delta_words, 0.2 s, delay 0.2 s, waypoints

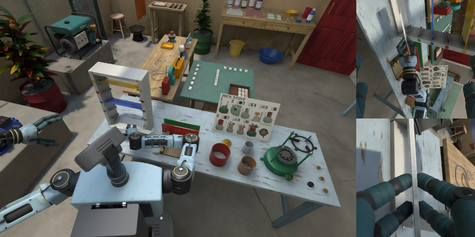R -285 925 744, -36 49 80, 18 -80 57, 0, tips 18 -9 130, 19 6 130, -19 7 130, -19 -9 130. L -542 661 518, 50 55 68, 25 -83 49, 112, tips 19 66 131, 19 -66 131, -19 -66 131, -19 66 131. Base. Camera 1098, 2 73 68, 100 -3 0

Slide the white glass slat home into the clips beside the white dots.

R left 90 down 18 away 10 tipaway 15 tipright 4 open 1t500519490i500470479m500470479r500530480 L right 1 near 1 tipleft 1 B500500499
